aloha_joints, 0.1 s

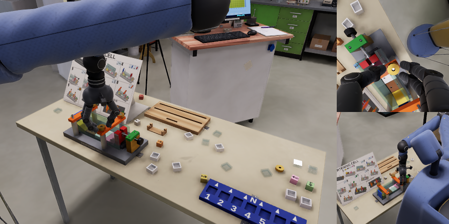R joints 108 50 -119 138 -70 -3 32, 508 -240 140, -2 2 -100, -80 60 3, 32, tips 0 -28 177, 15 26 178, -15 27 178. Torso joints 785. Base. Camera -103 -865 727, 75 40 -53, 48 -88 2
[1.877, 0.866, -2.079, 2.404, -1.225, -0.049, 0.551, 0.21, 0.000, -0.028, 0.177, 0.015, 0.026, 0.178, -0.015, 0.027, 0.178, 0.785, 0.000, 0.000, 0.000]

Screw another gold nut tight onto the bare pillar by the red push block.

[1.881, 0.853, -2.089, 2.397, -1.222, -0.042, 0.136, 0.21, 0.000, -0.028, 0.176, 0.015, 0.026, 0.178, -0.015, 0.027, 0.177, 0.786, 0.000, 0.000, 0.000]
